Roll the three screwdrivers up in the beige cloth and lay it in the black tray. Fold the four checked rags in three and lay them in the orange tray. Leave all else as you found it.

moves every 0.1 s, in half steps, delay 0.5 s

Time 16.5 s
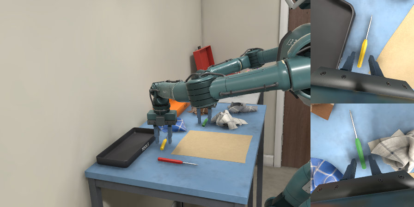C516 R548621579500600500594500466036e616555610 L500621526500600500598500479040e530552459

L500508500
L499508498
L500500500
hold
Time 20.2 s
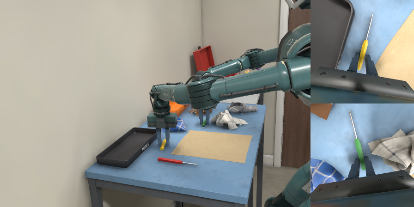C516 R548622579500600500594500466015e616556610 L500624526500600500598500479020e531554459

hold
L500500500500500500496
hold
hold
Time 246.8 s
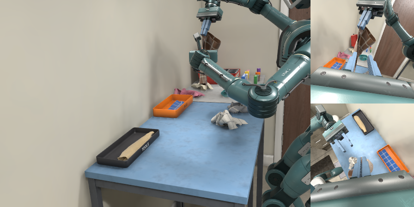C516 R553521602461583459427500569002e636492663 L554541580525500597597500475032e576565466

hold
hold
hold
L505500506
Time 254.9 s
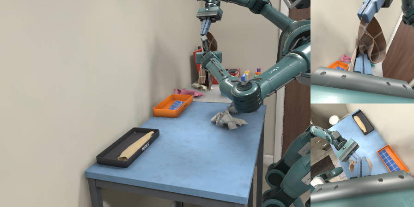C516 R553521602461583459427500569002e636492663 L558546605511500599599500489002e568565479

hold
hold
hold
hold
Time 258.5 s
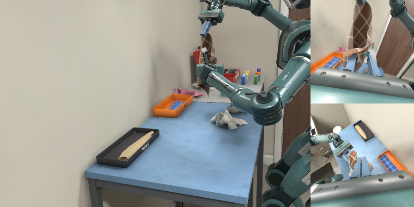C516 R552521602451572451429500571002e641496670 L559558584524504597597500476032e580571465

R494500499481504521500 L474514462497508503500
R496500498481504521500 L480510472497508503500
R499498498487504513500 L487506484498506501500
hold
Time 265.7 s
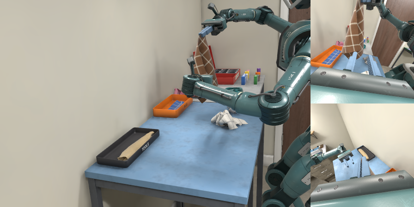C516 R550521602430534438434500575002e649507681 L548565562537507593593500463032e583569461

hold
hold
hold
hold
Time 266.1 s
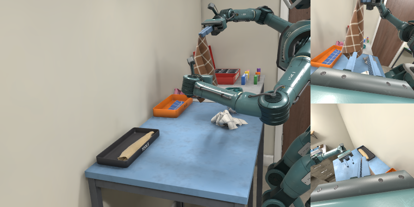C516 R550521602430534438434500575002e649507681 L548565562537507593593500463032e583569461

hold
hold
hold
hold
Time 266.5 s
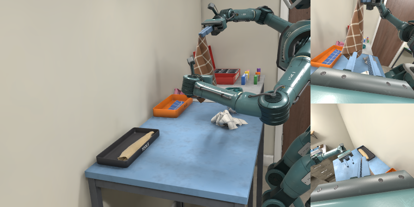C516 R550521602430534438434500575002e649507681 L548565562537507593593500463032e583569461

hold
hold
hold
hold
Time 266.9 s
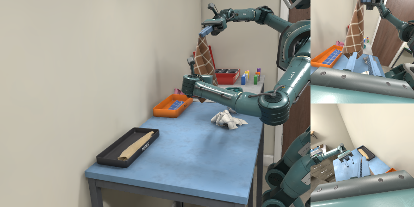C516 R550521602430534438434500575002e649507681 L548565562537507593593500463032e583569461

hold
hold
hold
hold
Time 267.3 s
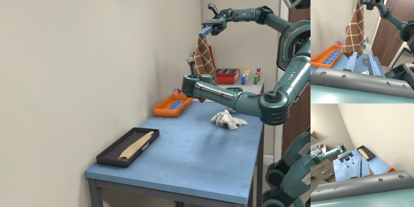C516 R550521602430534438434500575002e649507681 L548565562537507593593500463032e583569461

hold
hold
hold
hold
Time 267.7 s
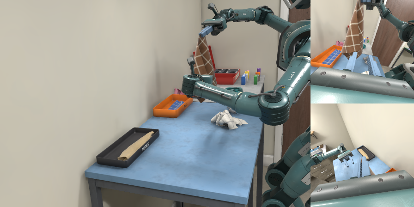C516 R550521602430534438434500575002e649507681 L548565562537507593593500463032e583569461

hold
hold
hold
hold
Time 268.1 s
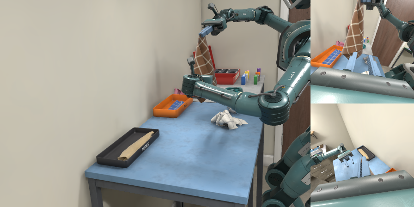C516 R550521602430534438434500575002e649507681 L548565562537507593593500463032e583569461

hold
hold
hold
hold
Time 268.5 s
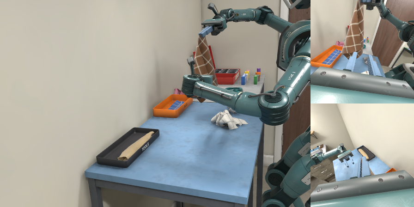C516 R550521602430534438434500575002e649507681 L548565562537507593593500463032e583569461

hold
hold
hold
hold
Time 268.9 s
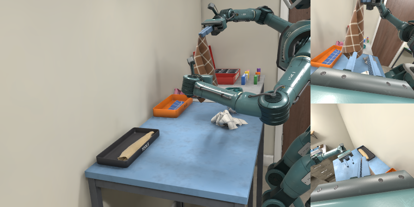C516 R550521602430534438434500575002e649507681 L548565562537507593593500463032e583569461

hold
hold
hold
hold
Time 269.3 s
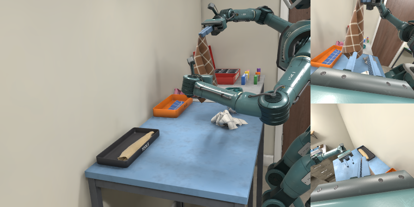C516 R550521602430534438434500575002e649507681 L548565562537507593593500463032e583569461

hold
hold
hold
hold
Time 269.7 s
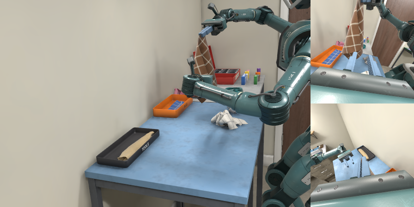C516 R550521602430534438434500575002e649507681 L548565562537507593593500463032e583569461

hold
hold
hold
hold
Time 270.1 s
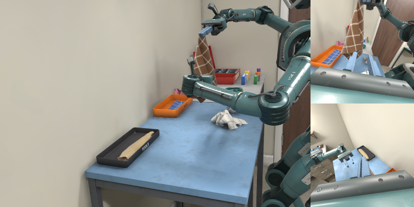C516 R550521602430534438434500575002e649507681 L548565562537507593593500463032e583569461

hold
hold
hold
hold
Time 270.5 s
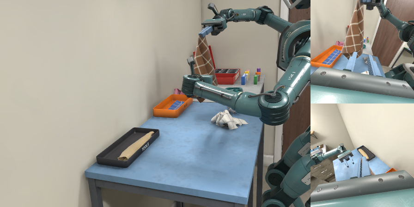C516 R550521602430534438434500575002e649507681 L548565562537507593593500463032e583569461

hold
hold
hold
hold
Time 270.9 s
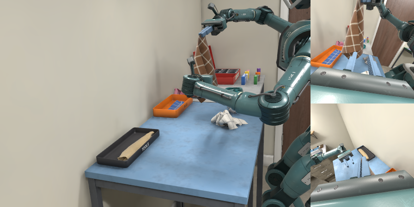C516 R550521602430534438434500575002e649507681 L548565562537507593593500463032e583569461

hold
Re495514504
Re491528508
Re489534509
R500500500500502500500e491530508
R498500501500512500500e500498500 L498502501497494500500
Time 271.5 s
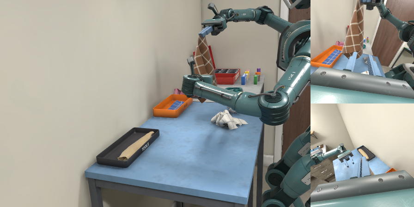C516 R550521602430534438434500575002e649507681 L548565562537507593593500463032e583569461

R496500501500522500500 L498504504496488501500
R497498500501526502500 L498504504496486501500
R498500501500526500500 L495504504496486501500
R498502504500528500500 L495504507496486501500
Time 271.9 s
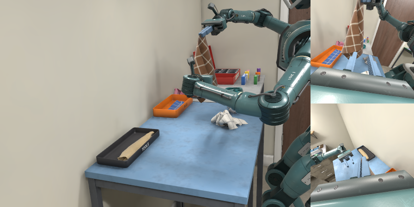C516 R550521602430535438434500575002e647512682 L548565562537507593593500463032e583569461

R497502503500528500500 L497506505496484501500
R498498501500528500500e487488487 L497506505496484501500
R498498501500528500500 L497504505494486499500
R497498503500528500500 L496504508494486499500
